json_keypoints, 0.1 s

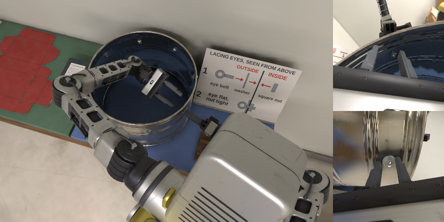R 357 226 204, -3 100 0, -28 -1 96, 30. L 356 294 252, 4 -98 -19, -82 8 -57, 44. Base. Camera -7 46 1117, 32 25 -91, 64 -77 1
{"right": {"points": [361.2, 106.3, 203.7, 364.2, 226.4, 179.7, 350.1, 225.9, 227.7]}, "left": {"points": [351.5, 411.7, 275.0, 330.1, 296.5, 233.9, 382.3, 291.5, 270.2]}, "base": [0.0, 0.0, 0.000]}

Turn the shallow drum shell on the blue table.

{"right": {"points": [361.3, 106.3, 203.1, 372.9, 226.8, 184.2, 341.4, 225.6, 223.1]}, "left": {"points": [345.5, 415.6, 349.3, 322.8, 312.1, 284.6, 377.9, 300.8, 314.9]}, "base": [-0.1, 0.0, 0.000]}
